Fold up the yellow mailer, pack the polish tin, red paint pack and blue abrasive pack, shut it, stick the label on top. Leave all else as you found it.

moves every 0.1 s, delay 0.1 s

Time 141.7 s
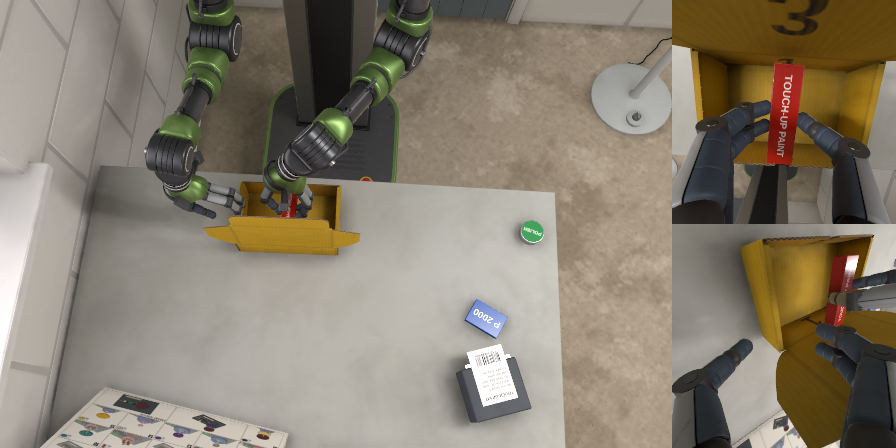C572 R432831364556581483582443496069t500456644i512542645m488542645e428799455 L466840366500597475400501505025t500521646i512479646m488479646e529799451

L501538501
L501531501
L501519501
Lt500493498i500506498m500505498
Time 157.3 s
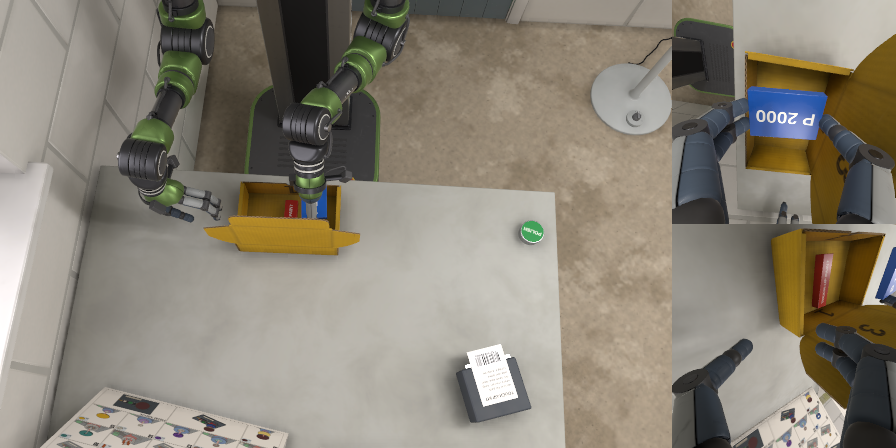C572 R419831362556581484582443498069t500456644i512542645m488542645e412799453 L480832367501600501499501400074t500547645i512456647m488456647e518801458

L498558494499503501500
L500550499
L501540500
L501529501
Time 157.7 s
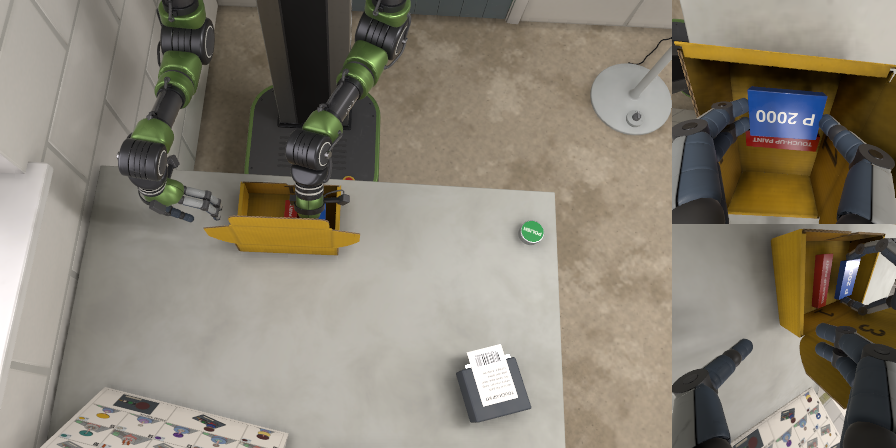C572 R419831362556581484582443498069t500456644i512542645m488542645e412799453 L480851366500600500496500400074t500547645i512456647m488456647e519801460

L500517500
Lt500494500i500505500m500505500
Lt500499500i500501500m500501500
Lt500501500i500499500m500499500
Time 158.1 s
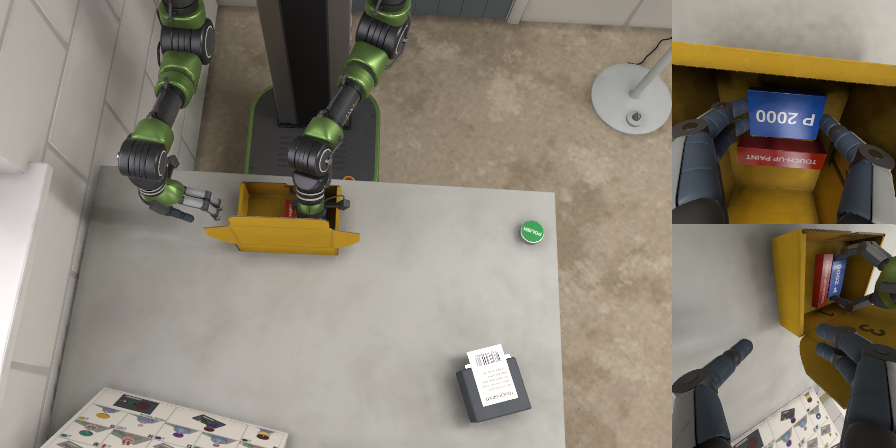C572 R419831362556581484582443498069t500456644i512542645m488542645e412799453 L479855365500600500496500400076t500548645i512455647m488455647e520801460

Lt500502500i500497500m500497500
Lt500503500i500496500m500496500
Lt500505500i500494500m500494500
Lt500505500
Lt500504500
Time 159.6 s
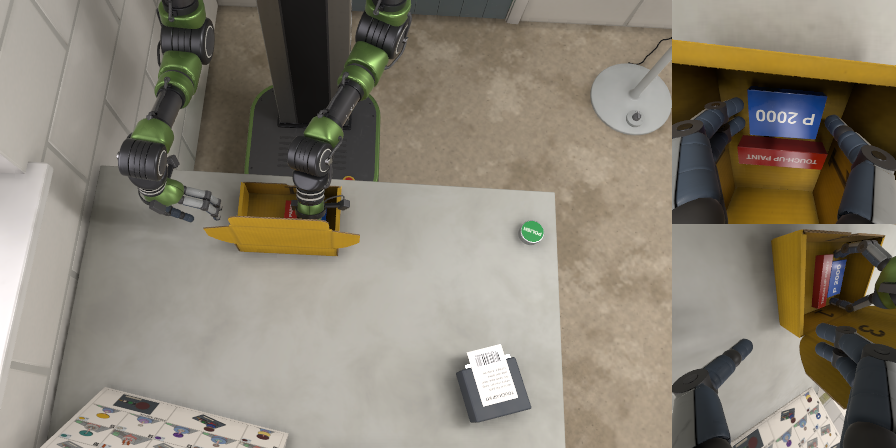C572 R419831362556581484582443498069t500456644i512542645m488542645e412799453 L480855365500600500496500400090t500555645i512448647m488449647e519801460

hold
hold
L500479501t500499500
L501459501t500495500i500504500m500503500
L506444505500497500500m500504500
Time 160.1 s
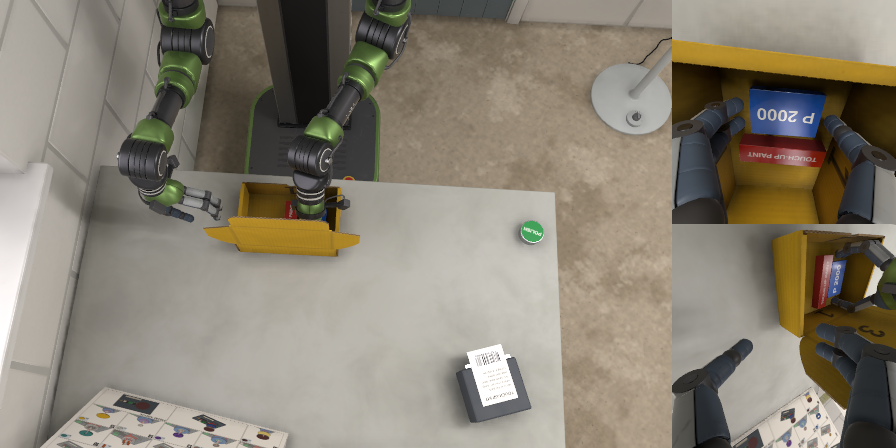C572 R419831362556581484582443498069t500456644i512542645m488542645e412799453 L479850365500600500496500400088t500554645i512449647m488449647e519801460

L515446512500494500500t500495500i500505500
L530456523500486499500t500495500i500504500m500504500
L545466532500480499500t500497500i500502500m500502500
L557476535501474500500t500493500i500505500m500505500
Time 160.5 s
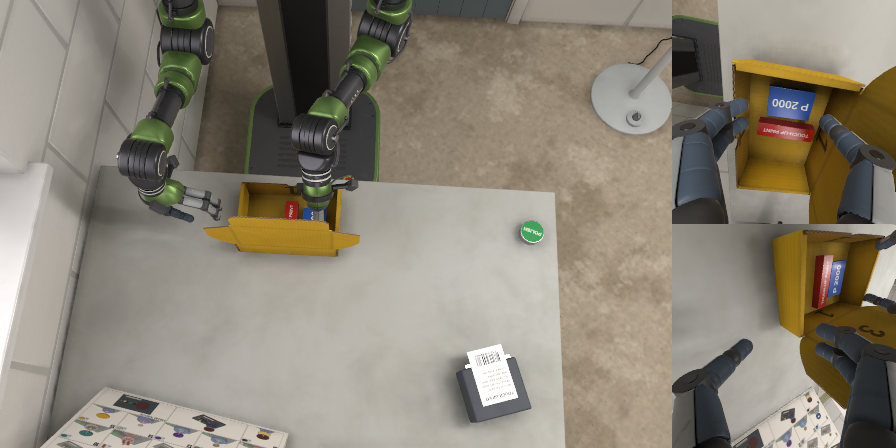C572 R419831362556581484582443498069t500456644i512542645m488542645e412799453 L488833371500600499509499400077t500548645i512454647m488453647e522802464

L565482533501472500500t500498500i500501500m500501500
L571488524501471500500t500494500i500504500m500504500
L575492515500470499500t500502500i500499500m500500499
L578496506500470499500t500502500
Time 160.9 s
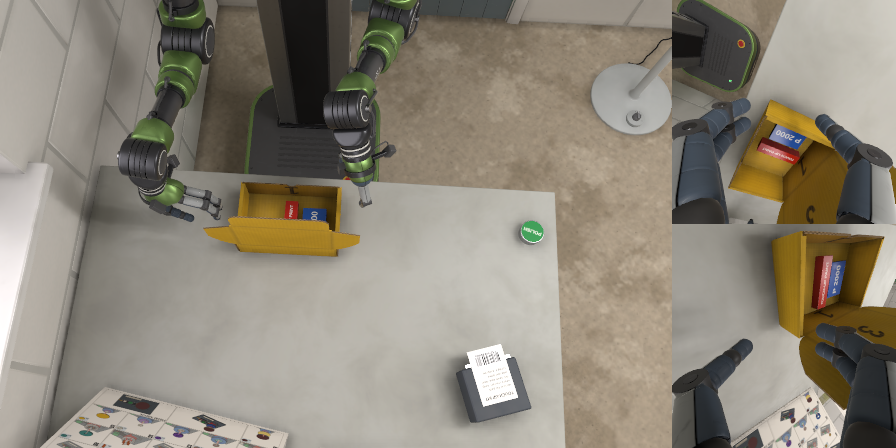C572 R419831362556581484582443498069t500456644i512542645m488542645e412799453 L511828380499600500541500409070t500543645i512456647m488456647e526802474

L580499501500470499500m500499500
L581500498500470499500
L582500498500470499500
L582500497500470499500
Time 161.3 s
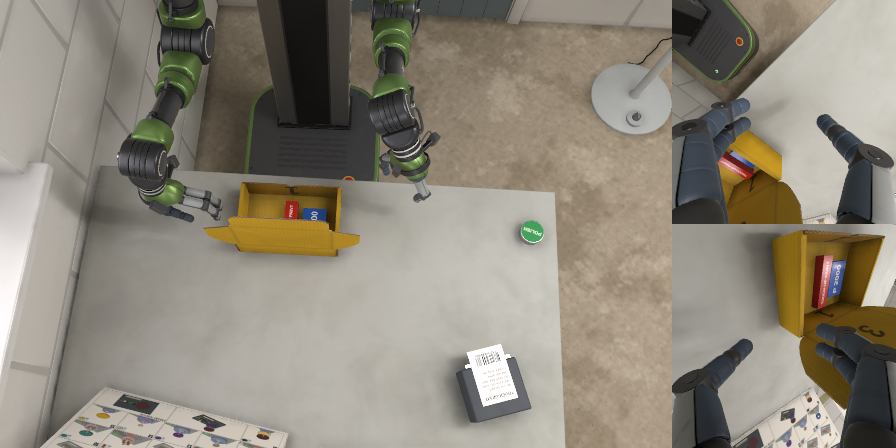C572 R419831362556581484582443498069t500456644i512542645m488542645e412799453 L538828380499600500570500429074t500546645i512455647m488455647e525802474

L582501496500470499500
L580505492500470499500
L578511487501470499500
L575517480501470499500
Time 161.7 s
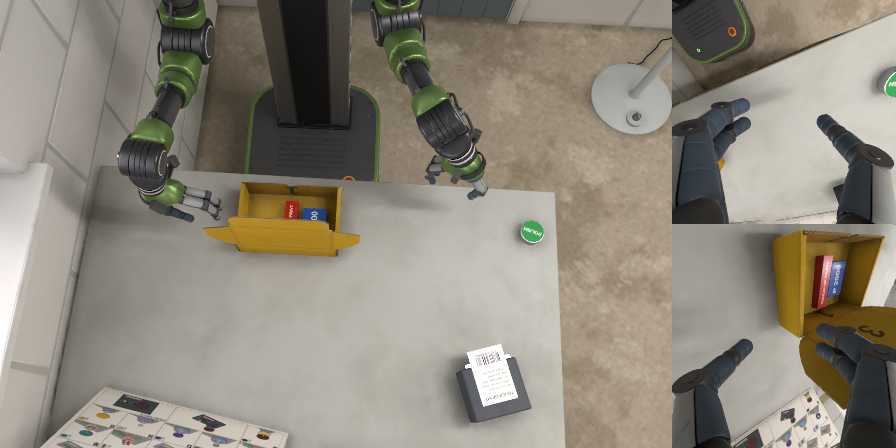C572 R419831362556581484582443498069t500456644i512542645m488542645e412799453 L565829377499600500591501458074t500546645i512455647m488455647e528802463

L573522475500470499500
L572525471500470499500
L571527470500470499500
L571527469500470499500
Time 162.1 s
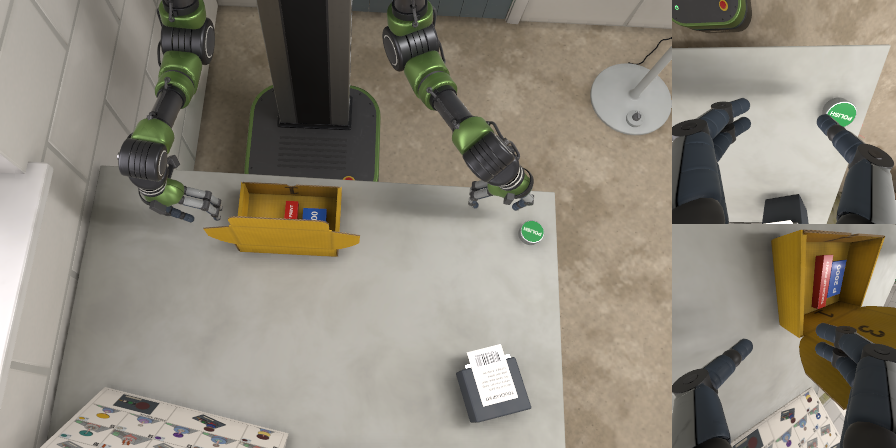C572 R419831362556581484582443498069t500456644i512542645m488542645e412799453 L589837368499600500600501492074t500546645i512455647m488455647e537798446

L567525471500472498500
L547517480500480498500
L525508490
L507502498499497499500
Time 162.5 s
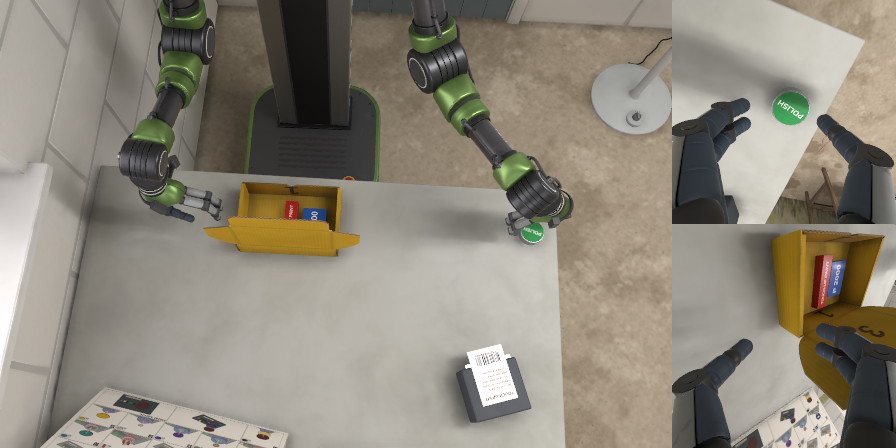C572 R420831362556581484582443498069t500456644i512542645m488542645e412799453 L607844360500600501598500518074t500546645i512455647m488455647e547790432

hold
hold
hold
hold
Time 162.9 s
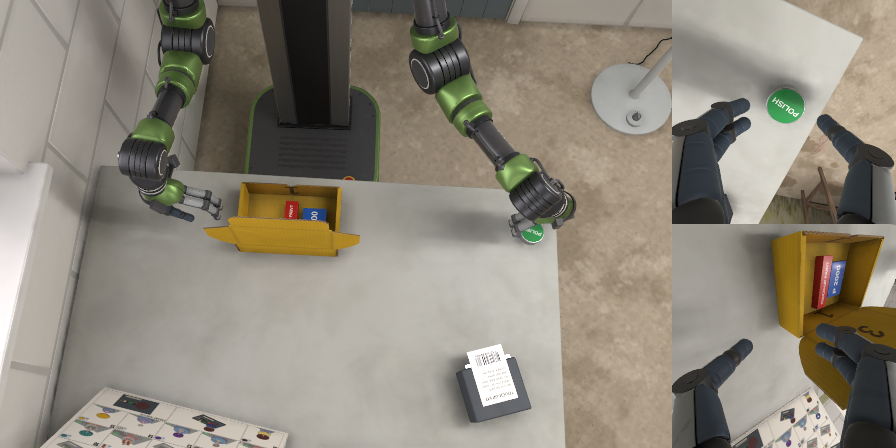C572 R419831362556581484582443498069t500456644i512542645m488542645e412799453 L607844360500600500598500518074t500546645i512455647m488455647e547791432

hold
L499500500
hold
hold
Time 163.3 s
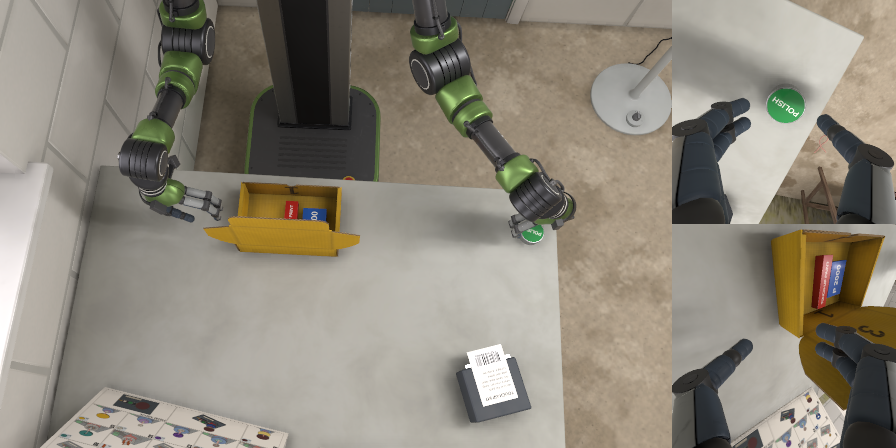C572 R420831362556581484582443498069t500456644i512542645m488542645e412799453 L607845360500600500598500518074t500546645i512455647m488455647e547790432

hold
L500511499
L501523499
L501531499
L501528500
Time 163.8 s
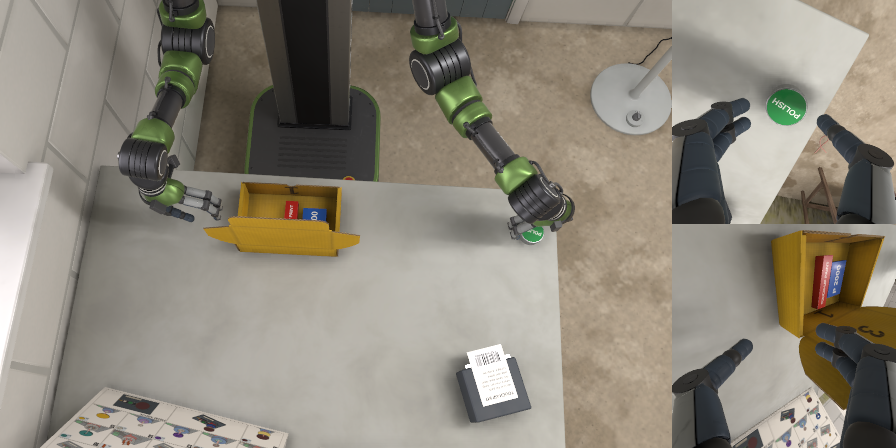C572 R420831362556581484582443498069t500456644i512542645m488542645e412799453 L607849359500600500598500518074t500546645i512455647m488455647e548790431

L500519501
hold
hold
Lt500496500i500504500m500504500
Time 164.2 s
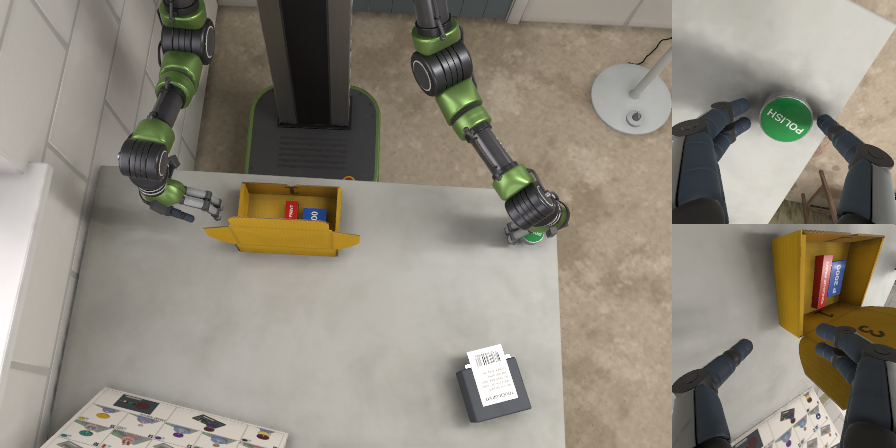C572 R420831362556581484582443498069t500456644i512542645m488542645e412799453 L608856359500600500598500518074t500546645i512455647m488455647e548790431

Lt500495500i500505500m500505500
Lt500495500m500505500
Lt500495500i500505500m500505500
Lt500495500i500505500m500505500
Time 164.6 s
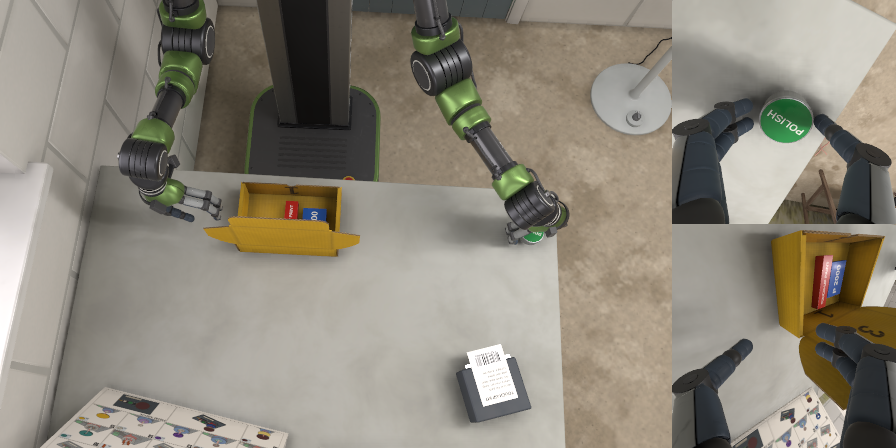C572 R420831362556581484582443498069t500456644i512542645m488542645e412799453 L608856359500600500598500518065t500542645i512459647m488459647e548790431

Lt500495500i500505500m500505500
Lt500495500i500505500m500505500
Lt500495500i500505500m500505500
Lt500495500i500505500m500505500
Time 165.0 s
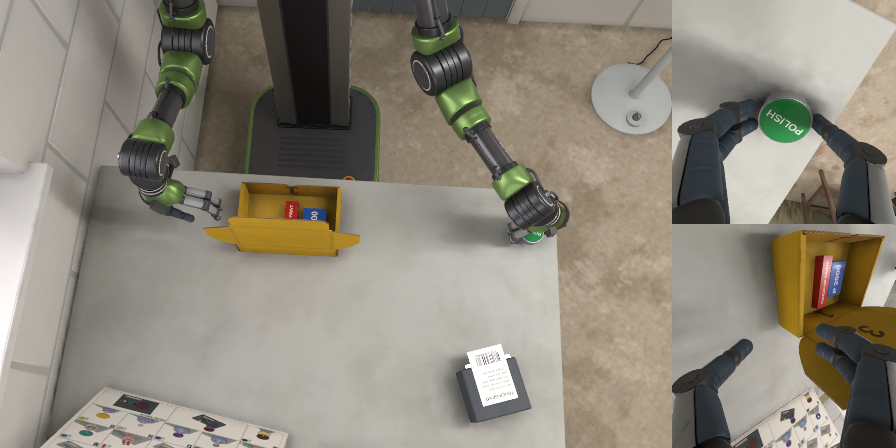C572 R420831362556581484582443498069t500456644i512542645m488542645e412799453 L608856359500600500598500518054t500536645i512465647m488465647e548790431

Lt500495500i500505500m500505500
Lt500501500i500500499m500505500
Lt500497499i500502499m500502499
Lt500493499i500505499m500504499
Lt500488498i500508499m500506499
Lm500507499
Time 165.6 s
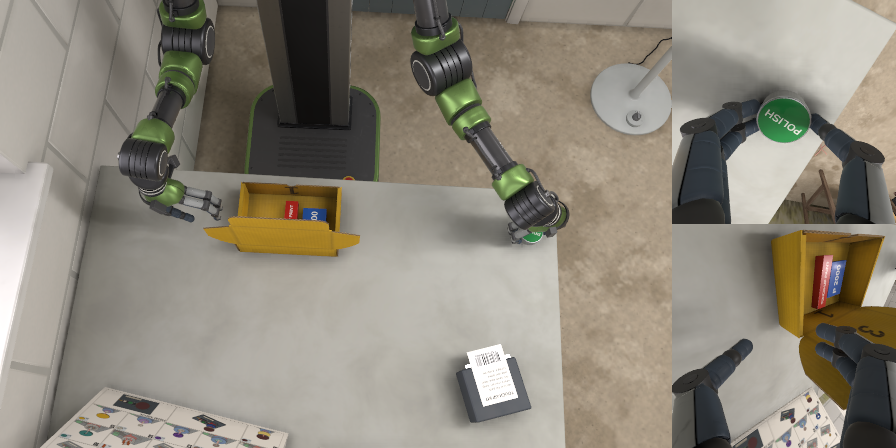C572 R420831362556581484582443498069t500456644i512542645m488542645e412799453 L608856359500600500598500518048t500533645i512467646m488468647e548790431

Li500509499m500508499
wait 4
L500498501
hold
hold
L495480504500502500500
L488464506500504500500
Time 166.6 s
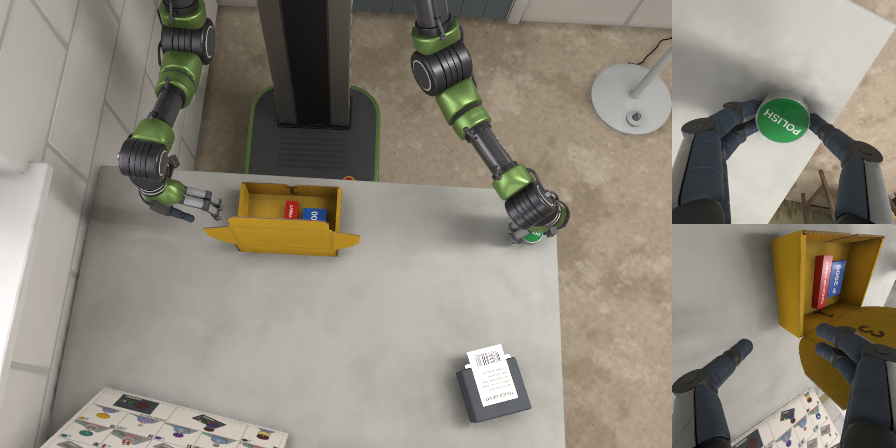C572 R420831362556581484582443498069t500456644i512542645m488542645e412799453 L608855359500600500598500517048t500533645i512467647m488468647e548790431

L474453512500509500500
L461455517500513500500
L446461524500518500500
L437465527500522500500
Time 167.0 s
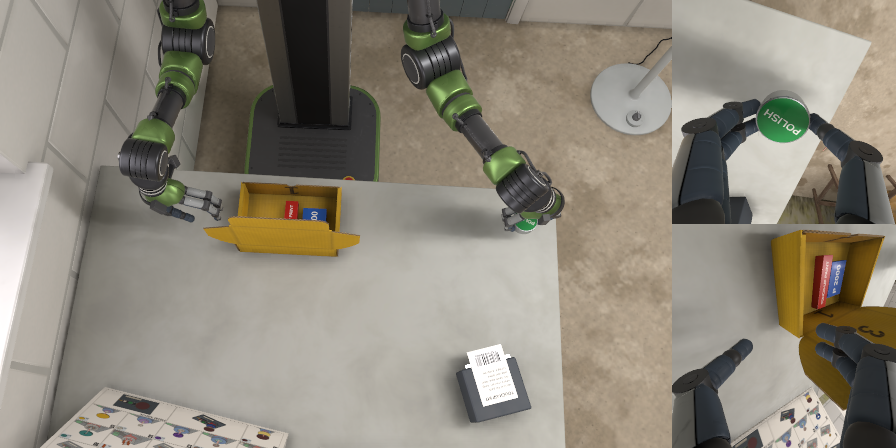C572 R420831362556581484582443498069t500456644i512542645m488542645e412799453 L597840364500600500600500504048t500533645i512467647m488468647e541795440

L431469530501525500500
L429470530501526500500
L428472529501526501500
L426475526500525501500
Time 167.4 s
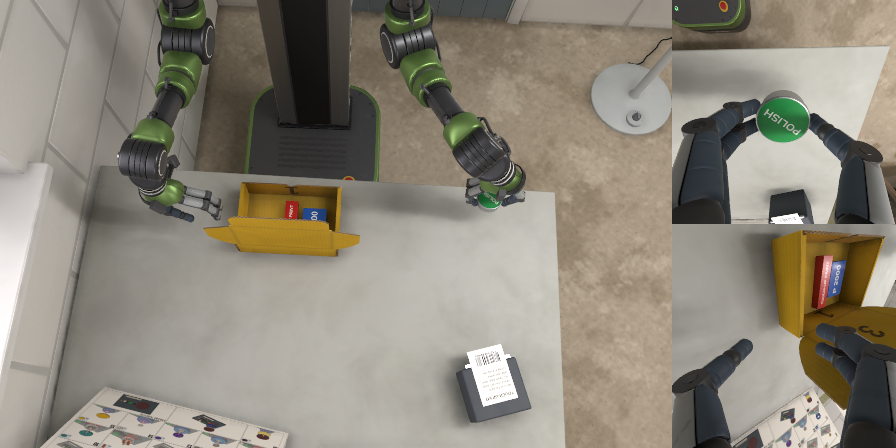C572 R419831362556581484582443498069t500456644i512542645m488542645e412799453 L573829374501600500597499475048t500533645i512467647m488468647e530801456

L424481521500525501500
L422487516500525501500
L420493510501526501500
L418497506501526501500
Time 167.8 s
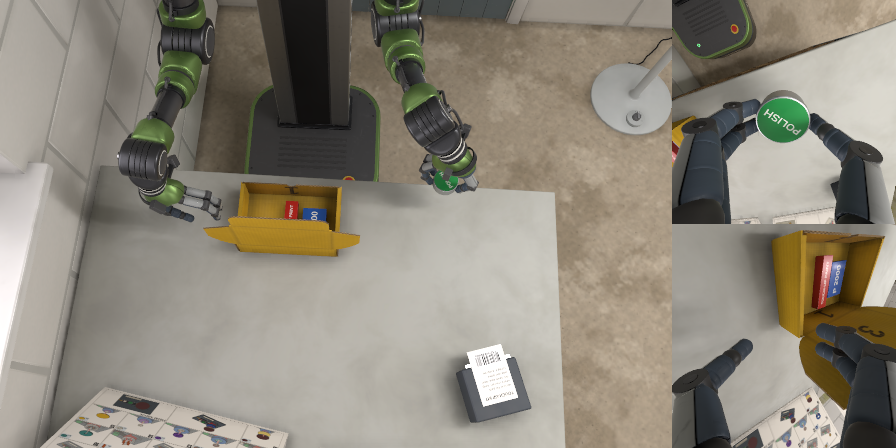C572 R419831362556581484582443498069t500456644i512542645m488542645e412799453 L547824380501600500585499448048t500533645i512467647m488468647e526802468

L417500505501526501500
L417501504500525501500
L417501505500525501500
L417501504500525501500
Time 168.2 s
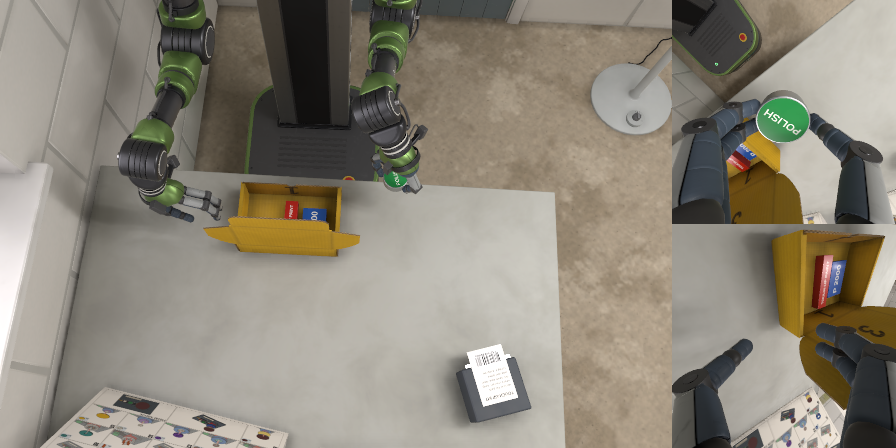C572 R419831362556581484582443498069t500456644i512542645m488542645e412799453 L519824381501600500566499425048t500533645i512467647m488468647e525802472

L417501503500526501500
L417502500500526502500
L419504495500526502500
L420506489501526501500
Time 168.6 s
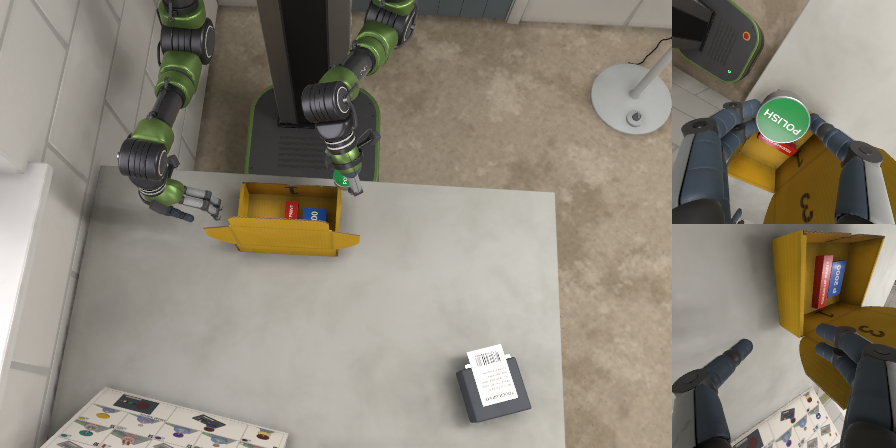C572 R419831362556581484582443498069t500456644i512542645m488542645e412799453 L491824381501600500540499409048t500533645i512467647m488468647e523802467

L423510480500525501500
L425513474500525501500
L430517469500524501500
L436522469500523501500
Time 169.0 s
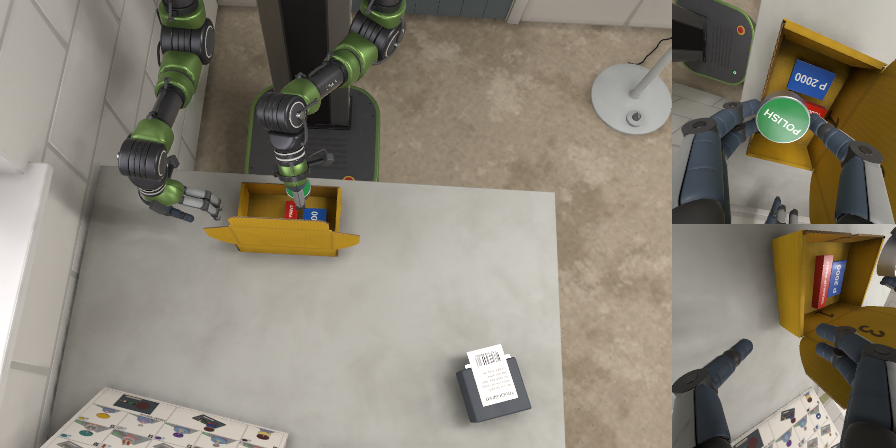C572 R419831362556581484582443498069t500456644i512542645m488542645e412799453 L466829373501600500512500401048t500533645i512467647m488468647e513800456

L452532475500517501500
L467542483500512501500
L484548492
L494548497
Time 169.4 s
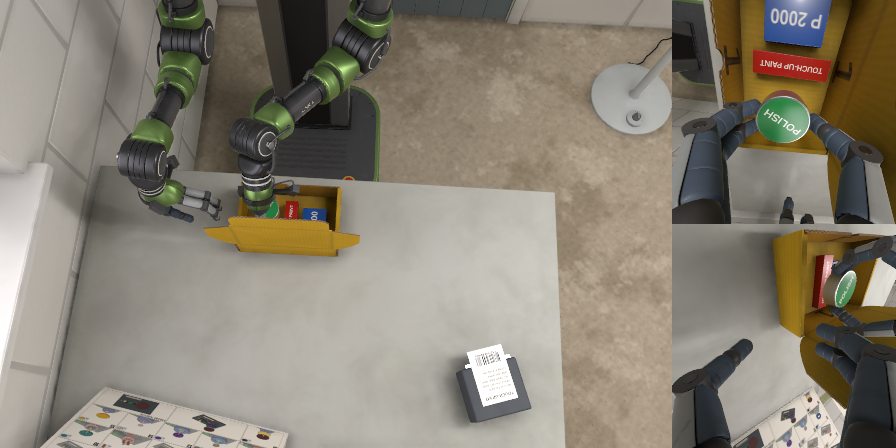C572 R419831362556581484582443498069t500456644i512542645m488542645e412799453 L452841366501600501495501400048t500533645i512467647m488468647e507798450

L499542500
L500534501499500501500
L500521501
Lt500493499i500506499m500506499
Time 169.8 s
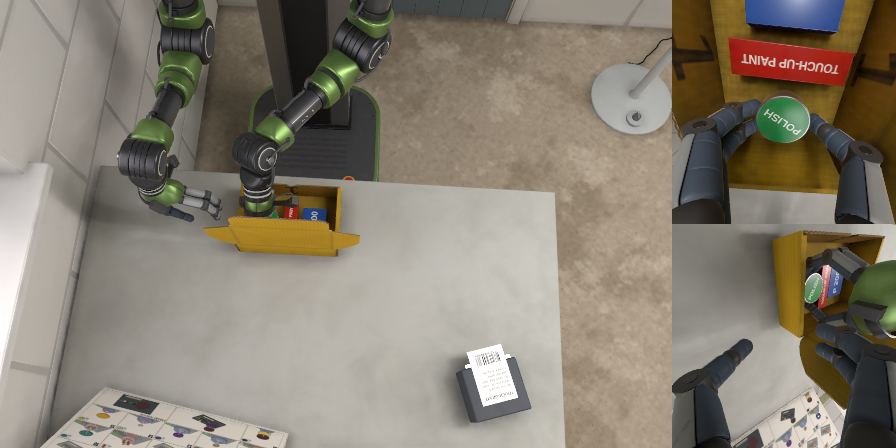C572 R419831362556581484582443498069t500456644i512542645m488542645e412799453 L452854366501600500495500400048t500533645i512467647m488468647e508798450

Lt500497500i500502500m500502500
Lt500501500i500499500m500499500
Lt500502500i500498500m500498500
Lt500503500i500497500m500497500
